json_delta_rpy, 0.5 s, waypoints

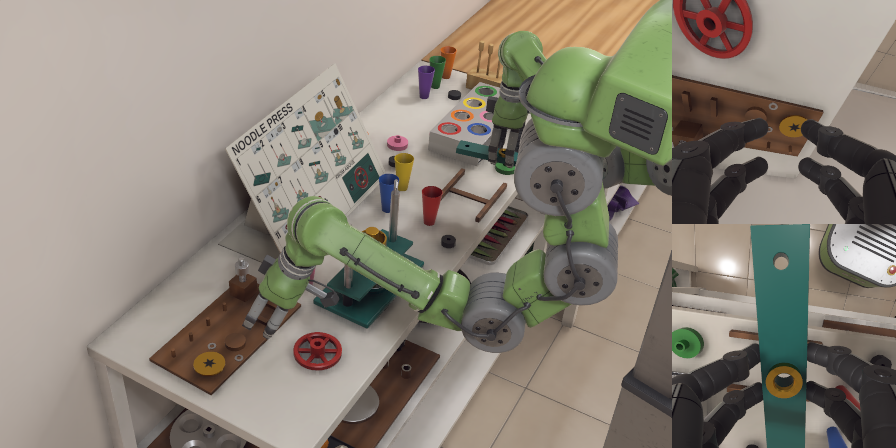R 485 -306 149, -1 0 -100, -40 92 0, 30, tips 18 -23 146, 18 23 146, -18 23 146, -18 -23 146. L 464 411 150, 35 18 -92, -44 90 0, 26, tips 18 21 146, 18 -21 146, -18 -21 146, -18 21 147. Base. Camera -392 1096 1216, 56 -56 -62, -70 -71 1

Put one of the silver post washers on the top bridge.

{"right": {"position": {"x": -2.0, "y": 0.6, "z": 2.0}, "rotation": {"roll": -0.1, "pitch": -0.1, "yaw": 0.0}, "grip": 0.12, "thumb": {"thumb_x": 0.0, "thumb_y": 20.1, "thumb_z": -7.4}, "index": {"index_x": 0.0, "index_y": -29.2, "index_z": -12.5}, "middle": {"middle_x": 0.0, "middle_y": -29.2, "middle_z": -12.5}, "ring": {"ring_x": 0.0, "ring_y": 29.5, "ring_z": -12.7}}, "left": {"position": {"x": -2.3, "y": 0.5, "z": 0.8}, "rotation": {"roll": -0.1, "pitch": -0.1, "yaw": 0.0}, "thumb": {"thumb_x": 0.0, "thumb_y": -0.1, "thumb_z": -0.1}, "index": {"index_x": 0.0, "index_y": 0.4, "index_z": -0.1}, "middle": {"middle_x": 0.0, "middle_y": 0.3, "middle_z": 0.0}, "ring": {"ring_x": 0.0, "ring_y": -0.1, "ring_z": 0.1}}, "base": {"forward": 4.8, "left": -18.4, "turn_left": -6.5}}
